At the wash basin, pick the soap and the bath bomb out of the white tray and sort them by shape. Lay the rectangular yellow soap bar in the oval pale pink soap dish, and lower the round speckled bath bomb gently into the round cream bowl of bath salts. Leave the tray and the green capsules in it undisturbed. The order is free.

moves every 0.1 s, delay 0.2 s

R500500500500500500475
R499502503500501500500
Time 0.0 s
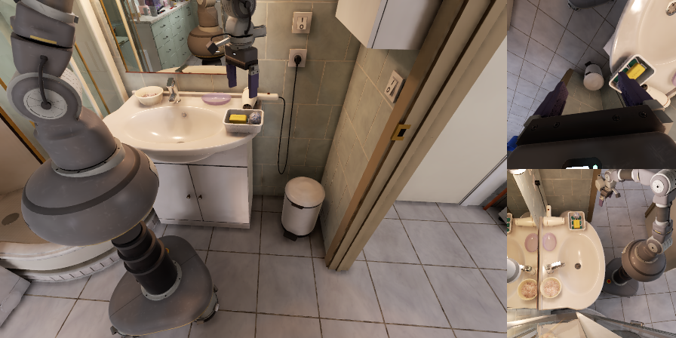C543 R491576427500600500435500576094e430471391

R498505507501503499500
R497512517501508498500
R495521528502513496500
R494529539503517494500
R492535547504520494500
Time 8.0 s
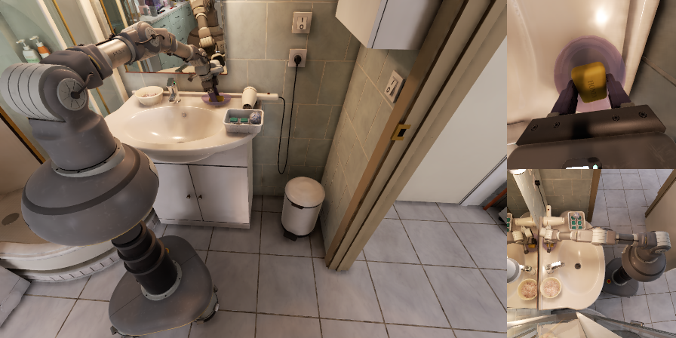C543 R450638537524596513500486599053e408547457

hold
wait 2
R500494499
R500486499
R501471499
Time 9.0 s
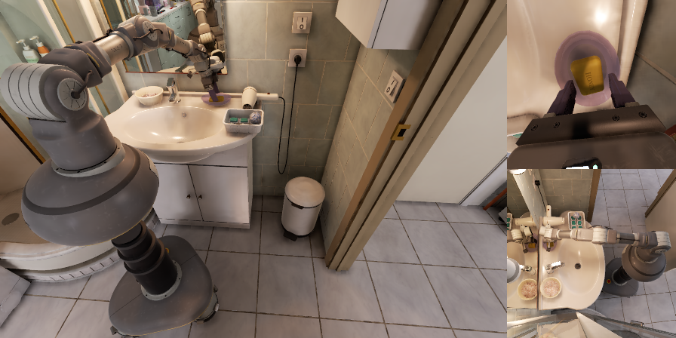C543 R451631537524596514500486599061e407541457

R540473453497502506500
R545485448496502507500
R546492445496502507500
R546496444496501507500
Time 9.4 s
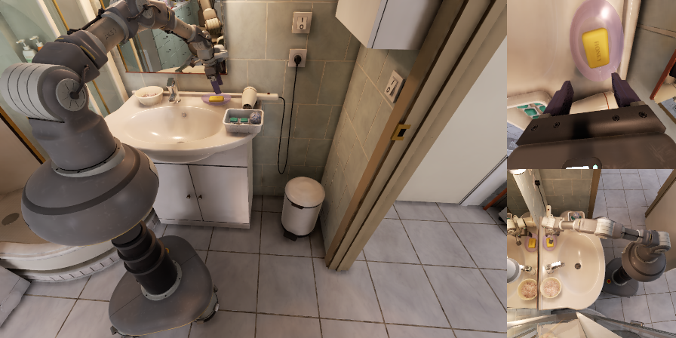C543 R459618527521597511502488599071e411525453

R546498444496502507500
R546498445496502507500
R547499445496502507500
R547499445496502507500
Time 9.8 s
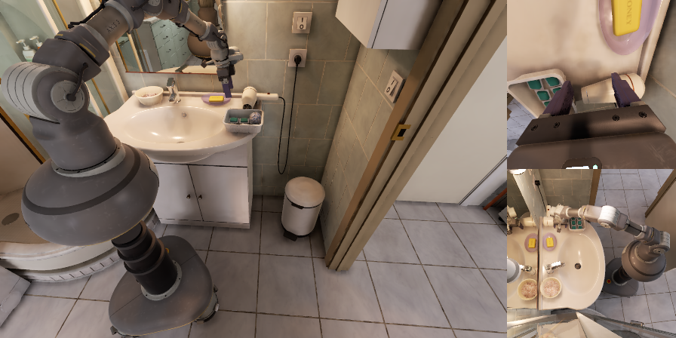C543 R473616510513599507504492600071e422516446

R546500445497502507500
R545501446497502506500
R543504449497501506500
R536509458497501504500
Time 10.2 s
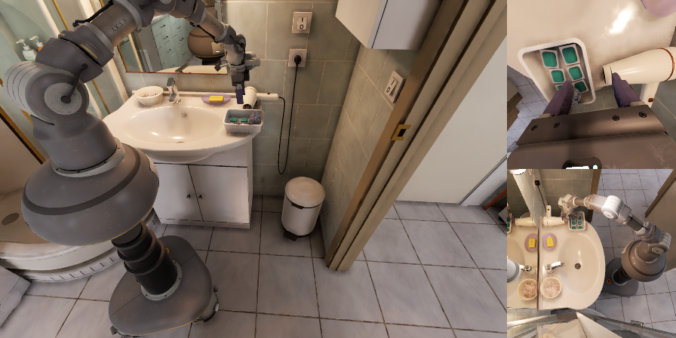C543 R488616493506600503507496600071e434514439

R527513468
R516515480
R508512490
R503508496500500500500
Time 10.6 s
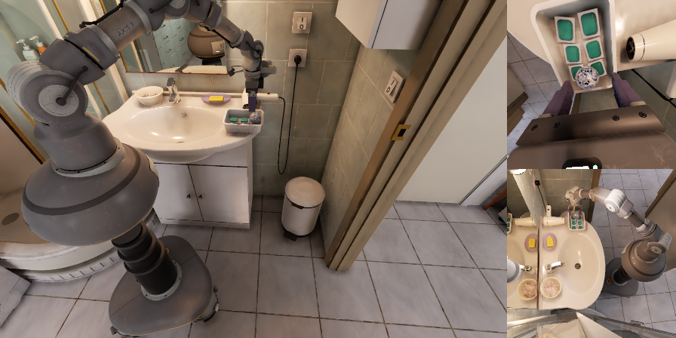C543 R500618479500600500508500600071e444516433

hold
hold
hold
hold
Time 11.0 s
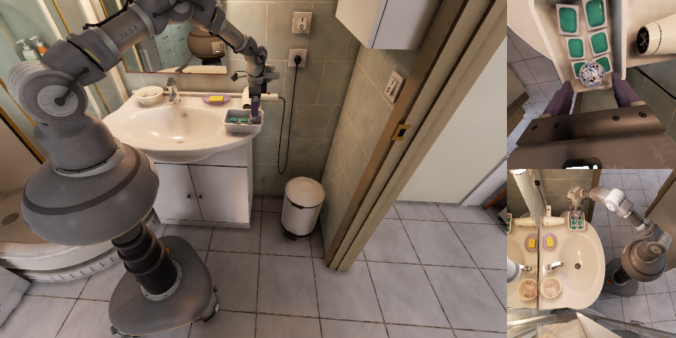C543 R502622476500600500509500600071e446518432

R500504500
R500510500
R500520500
R500527500
R499528500
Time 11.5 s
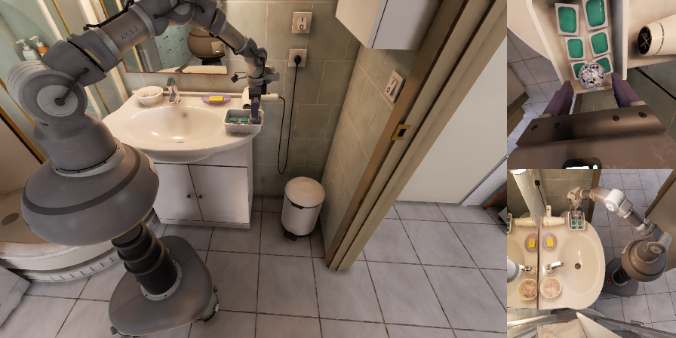C543 R502624476500600500509500600071e446518432

R499526499
R500519500
R500514500500500500478
hold
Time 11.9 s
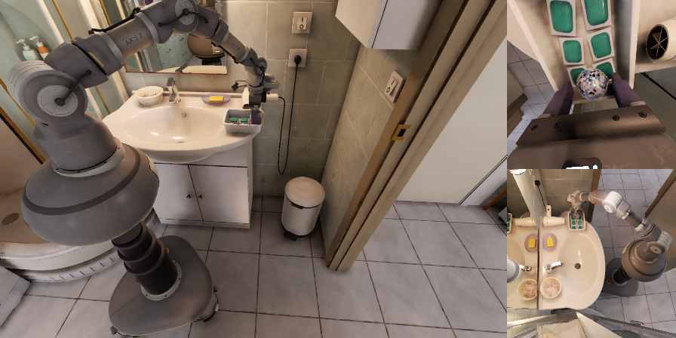C543 R502632476500600500509500600071e447524433

hold
hold
hold
R500498500
